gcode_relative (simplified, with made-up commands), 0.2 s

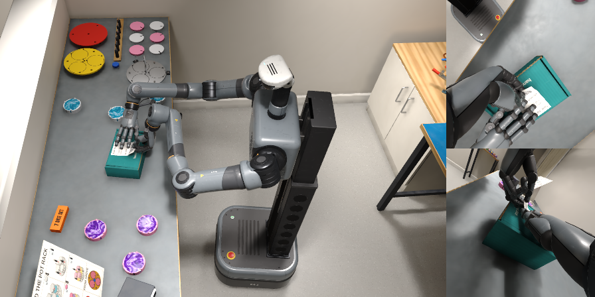R 662 -154 881, 4 26 -97, 13 96 26, 30, tips 58 103 74, 34 145 94, 6 155 99, -22 145 96. L 628 -54 957, 87 2 -50, 50 -10 86, 0, tips 21 -53 118, 25 -68 125, 6 -67 126, -13 -40 67. Base. Camera 263 1069 2408, -2 -62 -79, -100 -4 5

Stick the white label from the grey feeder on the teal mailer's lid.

T1 G91 G1 X-0.2 Y0.4 Z-9.0 A0.0 B0.0 C0.0 S17.0
T2 G91 G1 X0.0 Y0.0 Z0.0 A0.0 B0.0 C0.0 S0.5
